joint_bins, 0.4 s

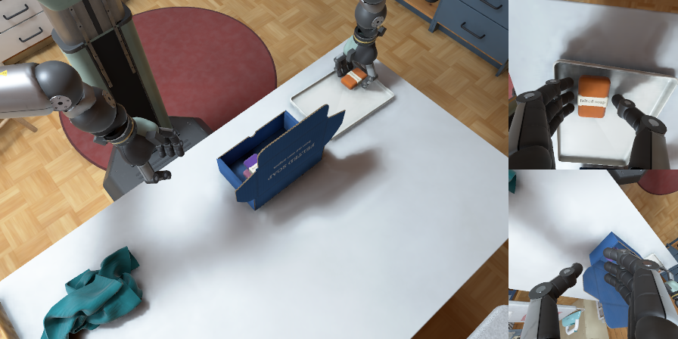R joints 98 46 -104 118 -60 -2 29, 519 -121 1050, 14 31 -94, -68 72 13, 32, tips 0 -25 145, 23 24 146, 0 24 146, -23 24 147. L joints 82 60 -121 75 -51 5 -71, 517 497 845, 0 0 -100, 100 1 0, 58, tips 0 38 145, 23 -38 147, 0 -37 147, -23 -37 147. Torso joints 855. Base. Camera 1003 -242 1841, -39 28 -88, 64 77 -4

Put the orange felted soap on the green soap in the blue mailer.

128 128 128 128 128 128 128 65 128 128 128 128 128 128 128 128 128 128 128 128 128 128 128 128 128 128 128 96 128 124 128 128 132 128 128 132 128 128 132 128 128 128 128 128
